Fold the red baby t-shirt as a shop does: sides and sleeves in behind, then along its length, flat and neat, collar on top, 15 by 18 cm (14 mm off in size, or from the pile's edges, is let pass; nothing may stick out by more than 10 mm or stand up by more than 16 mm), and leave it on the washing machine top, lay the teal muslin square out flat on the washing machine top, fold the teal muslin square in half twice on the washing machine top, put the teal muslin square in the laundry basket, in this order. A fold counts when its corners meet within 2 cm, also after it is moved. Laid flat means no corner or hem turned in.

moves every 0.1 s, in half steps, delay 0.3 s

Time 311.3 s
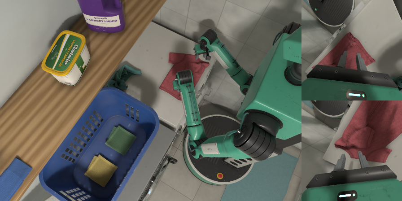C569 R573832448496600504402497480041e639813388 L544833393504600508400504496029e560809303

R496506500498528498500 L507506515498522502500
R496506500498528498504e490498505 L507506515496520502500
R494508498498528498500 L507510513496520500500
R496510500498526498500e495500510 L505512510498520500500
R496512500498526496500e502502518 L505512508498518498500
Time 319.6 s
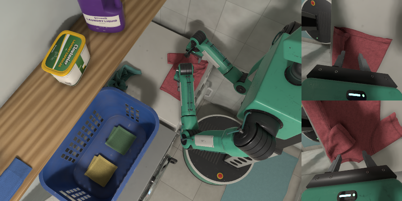C569 R562840451502600499416503554057e628812393 L545841401503600498414504551039e549803311

R446494522500500502494 L456494498502500504500
R450500520500500502500 L460498501
R452502518500500502495 L462500501500500500495
R454506516e467486529 L464504501
R457510514502500500495 L464508503
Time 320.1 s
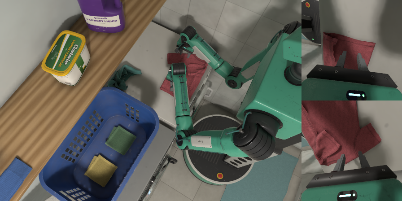C569 R548837457501600499415502552042e616808400 L532839401500600499414500551035e543800310

R457514512 L466510503
R459514511500500502496 L470512503502500502496
R463516511 L472514504
R467518509500500502497 L474514504
R469516507 L476514504500500500500
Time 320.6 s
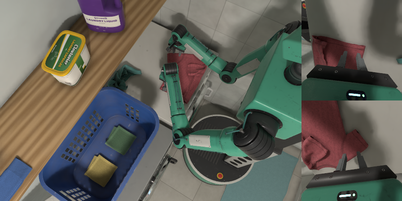C569 R535841461501600499415501552028e608804406 L523842402500600499414501551026e540798311

R475514506 L482512502
R486508503 L490506501
L498502498500500500497
L502498498500500500497
hold
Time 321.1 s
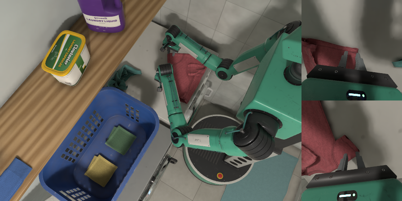C569 R528845463501600499415501552025e603801410 L517846403500600499414500551025e538796312

hold
R502498500
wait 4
R500504498 L502506500
R500512496 L502512500
R502516496500498500500 L502518500502500500500
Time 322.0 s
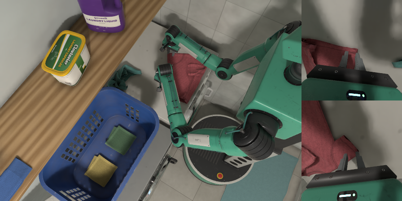C569 R528845463500600499414501552025e603801410 L517846403500600499414500551023e538796312

R502518496 L502518500
R500516498502498500500 L502518500
R500514498 L502514500
R502508498 L502508500
hold
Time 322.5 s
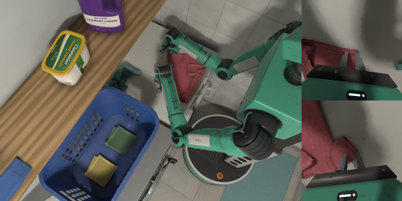C569 R528849463500600500414501551025e604802409 L517850404500600500414500551023e539797313

hold
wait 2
R502500498 L500500498
R502502498 L502502498
L502504498
R502502498 L502504498
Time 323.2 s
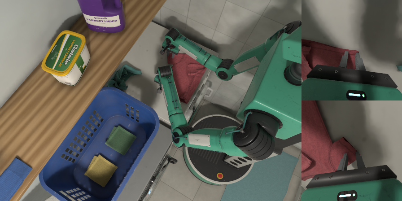C569 R528850463500600500414500551025e604802409 L517852404500600500414500551023e539797313

R502504498
hold
hold
L502504498
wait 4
L502502498
hold
hold
R502504498500500500495 L502504498500500500496
hold
hold
R502502498 L500502498
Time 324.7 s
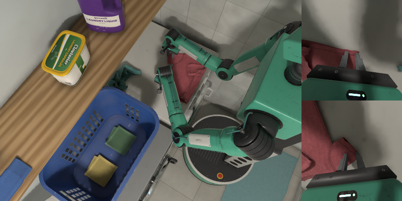C569 R528851463500600500414500551020e604802409 L517852404500600500414500551019e539797313

R502502498498500498495 L502502498500500500495
R504504496 L504504498
R508504495500500500494 L506504497500500500496
R511502493 L508502495
R508504495500500500495 L506504495500500500495
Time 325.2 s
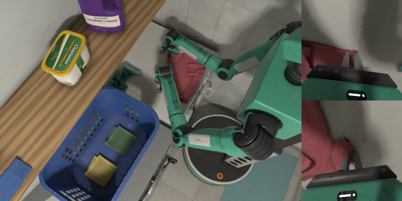C569 R528851462500600500414500551010e604802409 L518852404500600500414500551010e539797313

R508504495500500498495 L506504495500500500495
R508502495 L506504495
R508504495 L508504495
R506504497 L508504495
hold
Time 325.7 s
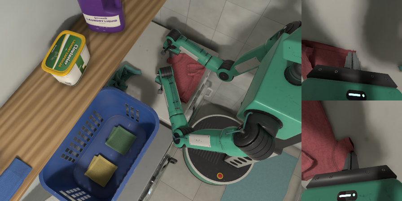C569 R529850461500600500414500551002e606803408 L519852403500600500414500551003e540798312

hold
L502502496
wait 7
R504496496 L502500498
R506488497498500498500 L502498498
R506480497 L504494498
R506474497 L504492498
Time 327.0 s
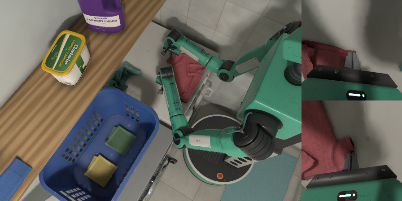C569 R530850461500600500414500551002e606803407 L519852403500600500414500551003e540798311

R508472495498500498500 L504490496
R510474495 L502490496
R510472495498502498500 L502490498
R513474493 L504490498500500502500
R515472491500500500500 L506490497502500504500
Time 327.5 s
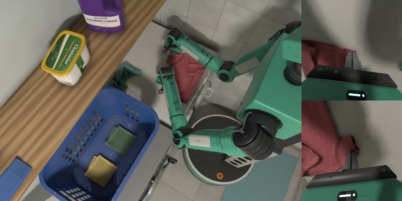C569 R532845460502600499414502551002e606803407 L520850402500600500414500551003e540798311

R519474490502500502500 L506490495
R521474486 L506490495502500504500
R523474484502500504500e524512500 L508490495504500504500
R527476484e535516509 L508492495504500504500
R529480484502500504500e534514505 L508490495503500506500
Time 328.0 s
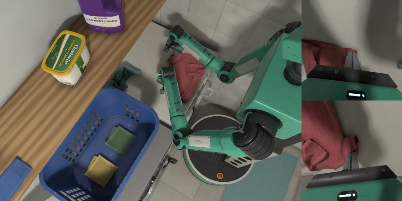C569 R536838458502600499414502552002e608804404 L521848402497600501414497551003e540799309

R530482482504500504500 L508490497503500508500
R530482480504500504500 L508492495505500508500
R532484479503500506500 L509494493505500508500
R534488479503500506500 L511494493505500508500
R534492479503500506500 L510494495505500510500
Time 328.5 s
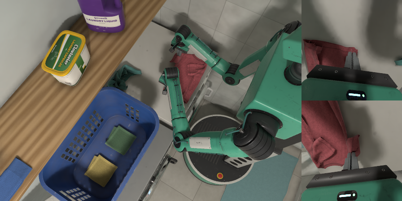C569 R542833454498600501414498551002e617808402 L523846401492600504414491551003e541800306

R534496479503500506500 L510496495507500511500
R534500479505500508500 L510496495507500511500
R536502477505500508500 L511498493505500510500
R534502477505500508500 L511498493505500510500
R532504479505500510500 L508498495507500511500
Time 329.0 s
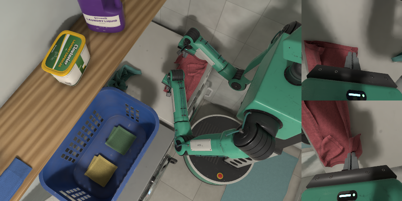C569 R551831449492600504415491551002e627811394 L525845399484598510416481550003e543801301

R532506481507500511500 L508500495507500511500
R532510483507500511500 L508502495505500510500
R530516482507500511500e554504474 L508502495505500510500
R525520484507500511500 L506502495505500510500
R521522488507498511500 L506504497505500508500
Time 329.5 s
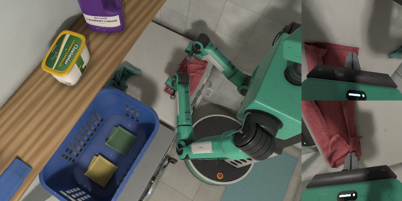C569 R559832444483598510416480551002e640813385 L527845398474595515418470549003e545803297

R517520489505498510500 L506506497505500508500
R515522491505500510500 L504506496505500508500
R513524493505500510500 L504506498505500506500
R511522493505500508500 L504504498503500506500
R508522495505500508500 L502504496503500506500
